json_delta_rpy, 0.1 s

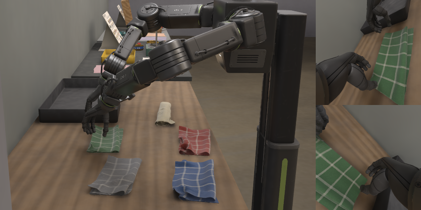R 558 -88 64, -18 -1 -98, 98 8 -18, 34, tips 12 16 104, 18 63 105, 3 63 105, -11 63 102, -23 65 92. L 539 103 64, 1 -1 -100, -79 61 -1, 40, tips 12 -13 105, 18 -66 105, 3 -66 105, -11 -66 102, -23 -68 92. Base. Camera 380 1544 570, -3 -96 -27, -100 3 1

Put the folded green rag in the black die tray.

{"right": {"position": {"x": -4.2, "y": 1.2, "z": -3.0}, "rotation": {"roll": -0.1, "pitch": -1.7, "yaw": -0.1}, "grip": 0.48, "thumb": {"thumb_x": -0.1, "thumb_y": -1.2, "thumb_z": 0.0}, "index": {"index_x": 0.0, "index_y": 2.0, "index_z": 0.0}, "middle": {"middle_x": 0.0, "middle_y": 2.3, "middle_z": 0.0}, "little": {"little_x": 0.0, "little_y": 1.4, "little_z": 0.0}}, "left": {"position": {"x": -0.6, "y": -2.1, "z": -1.9}, "rotation": {"roll": 0.0, "pitch": 0.0, "yaw": 3.9}, "grip": 0.51}}
